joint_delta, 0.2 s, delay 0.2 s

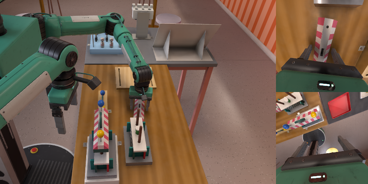R joints 132 63 -100 127 -58 100 -115, 392 -274 357, 0 0 -100, 0 -100 0, 110. L joints 85 34 -101 96 84 -77 -26, 597 146 26, 0 1 -100, -100 -2 0, 69. Torso joints 597. Base. Camera 604 -783 890, -2 77 -63, 99 8 7

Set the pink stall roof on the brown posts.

L491499497496492507500500 B500500500
